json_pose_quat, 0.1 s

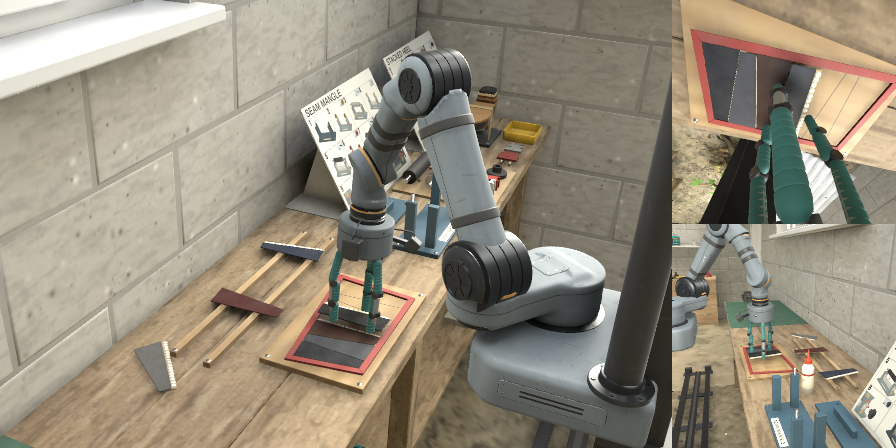R 412 -19 42, 2 7 -100, 86 -50 -2, 70. Base. Camera -41 1135 855, 36 -82 -45, -91 -41 3
{"arm": {"position": [0.412, -0.019, 0.042], "rotation": [0.027, -0.867, -0.497, -0.028], "gripper": 0.070}, "base": [0.000, 0.000, 0.000]}

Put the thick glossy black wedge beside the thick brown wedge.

{"arm": {"position": [0.413, -0.019, 0.039], "gripper": 0.063}}
